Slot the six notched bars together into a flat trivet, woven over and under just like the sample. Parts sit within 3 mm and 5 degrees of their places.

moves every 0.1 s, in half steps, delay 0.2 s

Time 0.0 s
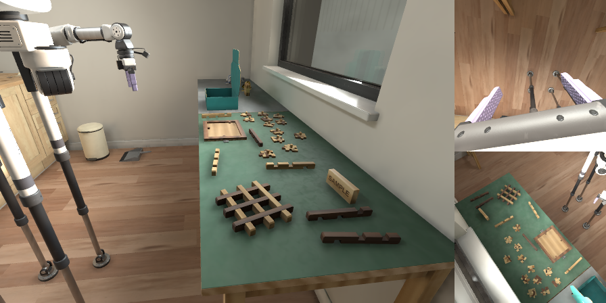C526 R389555519503600498550497414110e298504527

hold
B501498500
B504493500
B509486500
B513480500
B517474500
B520469500
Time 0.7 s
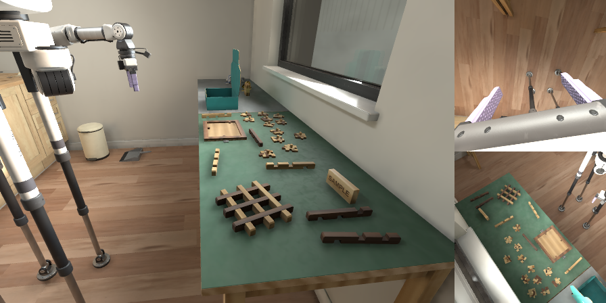C526 R395555514503600498550497414110e302504523

B522464500
B524462500
B525460500
B525460500
B524461500
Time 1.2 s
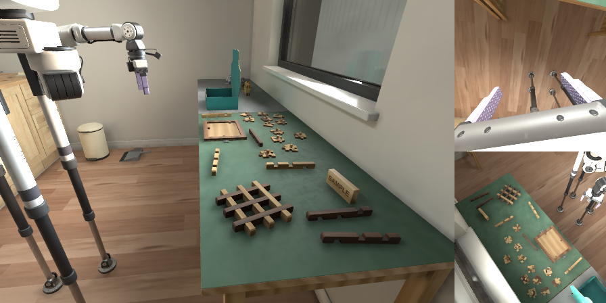C526 R411555500503600498550497414110e320504507

B523463499
B521467499
B519471500
B515476500
B511482500
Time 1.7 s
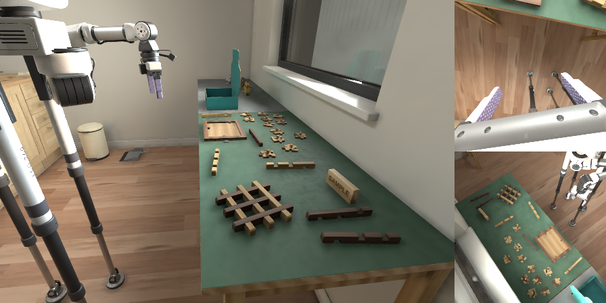C526 R429555484503600498550497414110e337504492

B507488500
hold
hold
hold
hold
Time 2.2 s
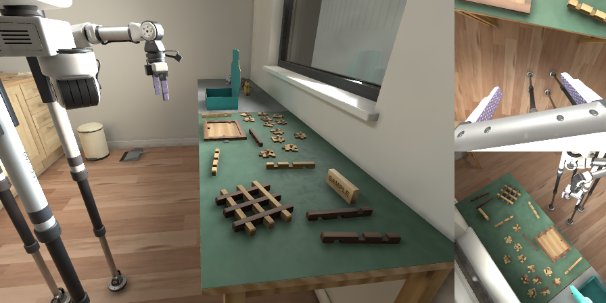C526 R433555480503600498550497414110e342504488

hold
R504500495500500500460
R511500489501502498460
R528500474501504498460
R545500458503504497500
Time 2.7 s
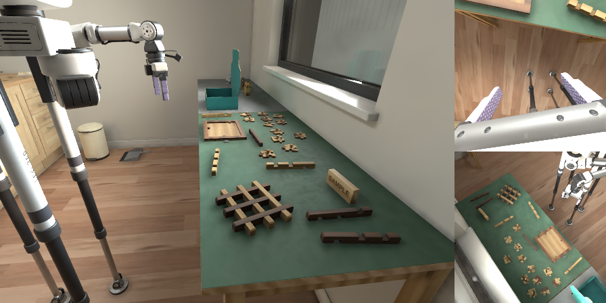C526 R434555479504600498550497413110e343503488

R562500443504506495460e573504542
R573500432502508494460e593506548
R577500425503508493462e607504545
R578500424503508493500e616502538
R578500424503510493500e619494526
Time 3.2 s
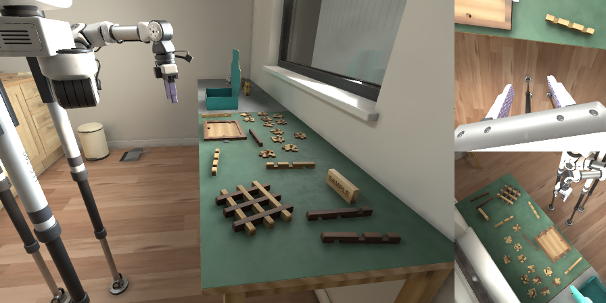C526 R451555463508600501544498410049e364502498

R579500426503510493500e625502520
R579500426503508493500e626500510
R577500425503508493500e627506499
R578500424503508493500e627510491
R578500424501508492500e617498478
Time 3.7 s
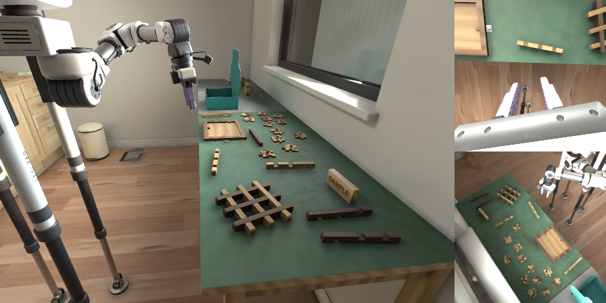C526 R472555442514599504536499407040e399502502

R577500425501510492500e613506472
R577498425503510493500e615518466
R577500425503508493500e609510455
R577500425501508492500
R577500425502508490500
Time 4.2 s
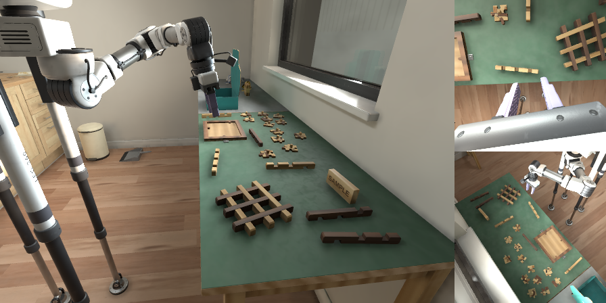C526 R494555421520598505529499404040e431504493

R578500428504508491500
R578500428503510493500
R579504426501510492500
R578512428501508492500
R577522427501508492500
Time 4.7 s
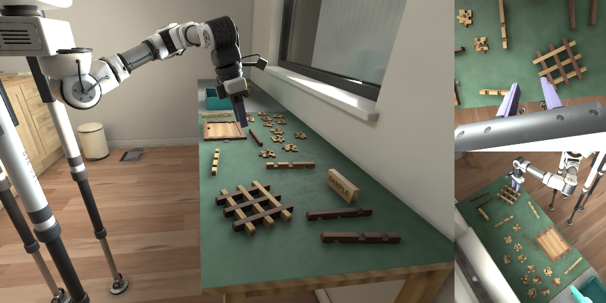C526 R517556399528596505520499402040e453502475

R579532426501510492500
R578540428501510492500
R578548428502508490500
R578552428502508490500
R578556428499508491500
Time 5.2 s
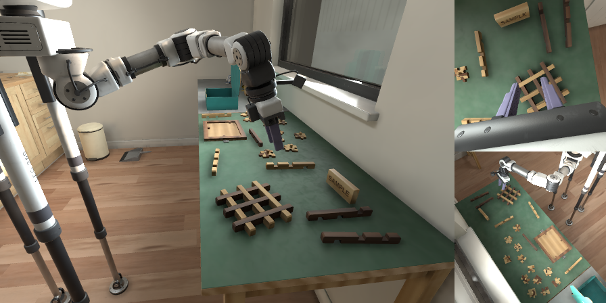C526 R538566378535594504512500401040e469508454

R580558431499508491500
R580558431501510492500
R578558428501510492500
R575554431499508491500
R570550440499508491500
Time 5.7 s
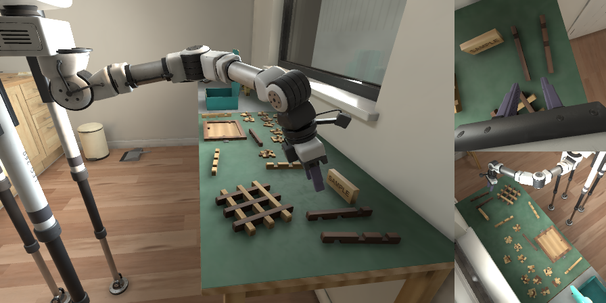C526 R557581360540592502504500400040e479520430

R554542457501506492500
R535536473
R520526489499502497500
R509516499
hold
